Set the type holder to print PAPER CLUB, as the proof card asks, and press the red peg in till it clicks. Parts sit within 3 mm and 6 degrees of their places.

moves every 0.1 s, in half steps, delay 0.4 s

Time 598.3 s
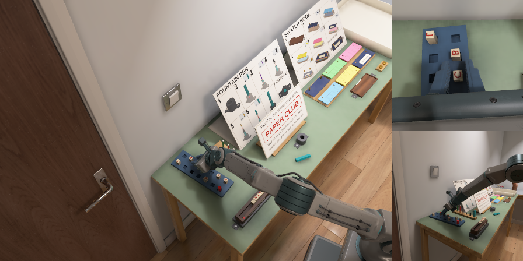C554 R471841451445574540560501580023e551754369

hold
R500500500500500500500
hold
hold
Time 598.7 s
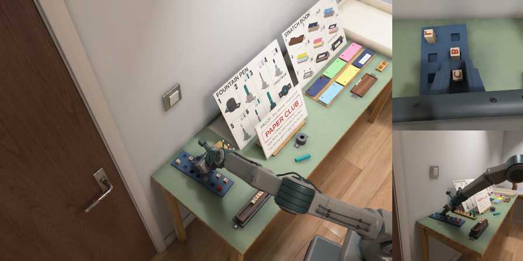C554 R471842452445574540560501580023e551754369

hold
R500490500
R500478500
R500462500
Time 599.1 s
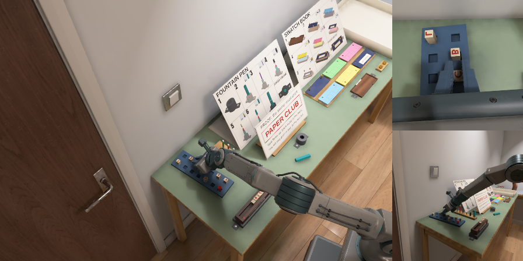C554 R471842451445573540560501580013e551754369

R504452499502498499500
R515438483502488499500
R532432466502474499500
R553450444503458497500e576398530
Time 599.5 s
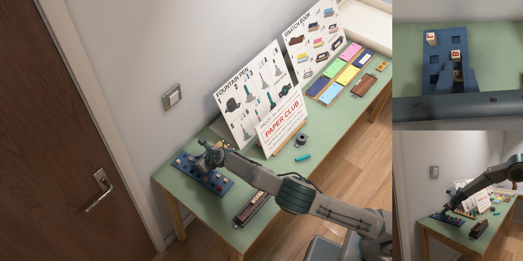C554 R471839451445573540560501580013e551753368

R566478428505444496500e585404541
R574494415507434497500
R579500406507430497500
R582502403508428499500
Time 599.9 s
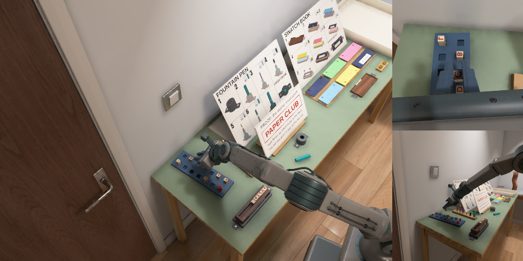C554 R475827447441573535550500586013e557743367

R584504404506426500500
R586504403506426500500
R586504403507426501500
R584504404505426502500e529482501
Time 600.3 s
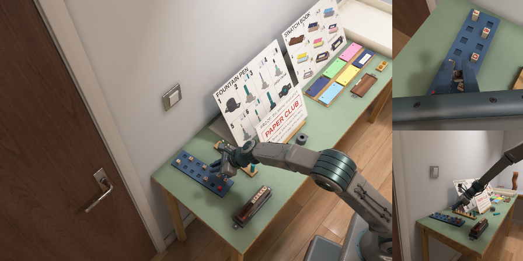C554 R490825430432573510508493599013e573726373

R582504409505428502500e522486500
R569502425503440503500e517490500
R551502445501456504500
R529502469500476500500
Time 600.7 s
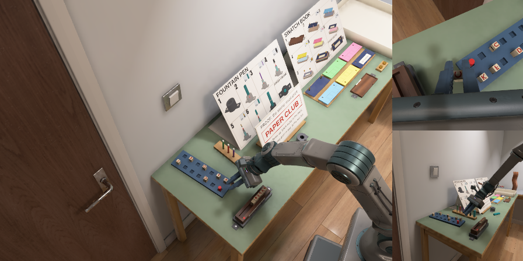C554 R507825410433572480459487590013e583719375

R510502487500490500500
hold
hold
R510516494500498500500
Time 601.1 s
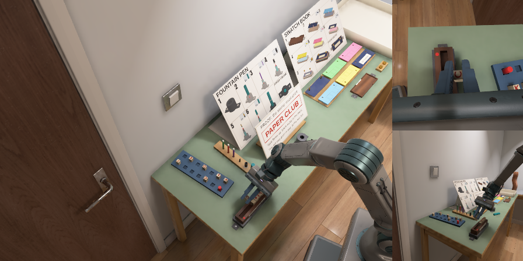C554 R519825397443571459429483569013e587717374

R518532486
R515532490500498500500
R507522495
R504510499
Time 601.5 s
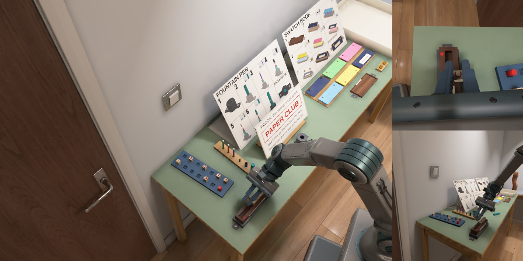C554 R520825396444571458428483567013e587716374

R503506497499500498500
R502504499496500495500
R500504500493500492500
R499506503488500487500
